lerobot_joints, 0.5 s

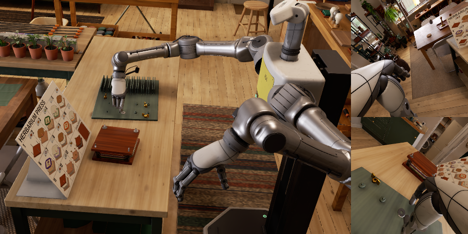R joints 59 48 -55 61 111 -75 -77, 711 -305 35, 0 0 -100, -2 100 0, 15, tips 16 29 122, 17 73 124, 7 47 80, -11 43 71. L joints 127 130 -102 99 -87 80 -172, 403 615 408, 0 -1 -100, -97 -26 0, 104, tips 9 10 133, 25 -112 135, 6 -113 135, -11 -113 131. Torso joints 728. Base. Camera 507 1358 1107, -3 -83 -55, -100 0 6
{"right_j1.pos": 59.4, "right_j2.pos": 48.4, "right_j3.pos": -54.6, "right_j4.pos": 61.0, "right_j5.pos": 110.8, "right_j6.pos": -74.8, "right_j7.pos": -76.6, "right_grip.pos": 14, "right_thumb_x.pos": 16.1, "right_thumb_y.pos": 28.7, "right_thumb_z.pos": 122.4, "right_index_x.pos": 17.4, "right_index_y.pos": 73.0, "right_index_z.pos": 124.0, "right_middle_x.pos": 7.1, "right_middle_y.pos": 46.6, "right_middle_z.pos": 79.9, "right_ring_x.pos": -10.7, "right_ring_y.pos": 43.3, "right_ring_z.pos": 71.2, "left_j1.pos": 126.9, "left_j2.pos": 130.4, "left_j3.pos": -102.2, "left_j4.pos": 99.1, "left_j5.pos": -87.2, "left_j6.pos": 80.3, "left_j7.pos": -172.4, "left_grip.pos": 100, "left_thumb_x.pos": 8.8, "left_thumb_y.pos": 9.9, "left_thumb_z.pos": 133.1, "left_index_x.pos": 24.9, "left_index_y.pos": -112.4, "left_index_z.pos": 134.9, "left_middle_x.pos": 6.5, "left_middle_y.pos": -112.6, "left_middle_z.pos": 135.3, "left_ring_x.pos": -11.4, "left_ring_y.pos": -113.2, "left_ring_z.pos": 131.3, "t1.pos": 727.6, "forward.pos": 0.0, "left.pos": 0.0, "turn_left.pos": 0.0}

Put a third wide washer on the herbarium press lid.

{"right_j1.pos": 58.0, "right_j2.pos": 48.6, "right_j3.pos": -56.4, "right_j4.pos": 61.9, "right_j5.pos": 111.5, "right_j6.pos": -72.3, "right_j7.pos": -77.5, "right_grip.pos": 14, "right_thumb_x.pos": 16.1, "right_thumb_y.pos": 28.8, "right_thumb_z.pos": 122.4, "right_index_x.pos": 17.4, "right_index_y.pos": 72.4, "right_index_z.pos": 123.9, "right_middle_x.pos": 7.0, "right_middle_y.pos": 46.6, "right_middle_z.pos": 80.1, "right_ring_x.pos": -10.7, "right_ring_y.pos": 43.3, "right_ring_z.pos": 71.3, "left_j1.pos": 127.0, "left_j2.pos": 130.4, "left_j3.pos": -102.2, "left_j4.pos": 99.0, "left_j5.pos": -87.2, "left_j6.pos": 80.3, "left_j7.pos": -172.4, "left_grip.pos": 100, "left_thumb_x.pos": 8.8, "left_thumb_y.pos": 9.9, "left_thumb_z.pos": 133.1, "left_index_x.pos": 24.9, "left_index_y.pos": -112.5, "left_index_z.pos": 134.8, "left_middle_x.pos": 6.5, "left_middle_y.pos": -112.5, "left_middle_z.pos": 135.3, "left_ring_x.pos": -11.4, "left_ring_y.pos": -113.2, "left_ring_z.pos": 131.3, "t1.pos": 727.2, "forward.pos": 0.2, "left.pos": 0.0, "turn_left.pos": 0.0}
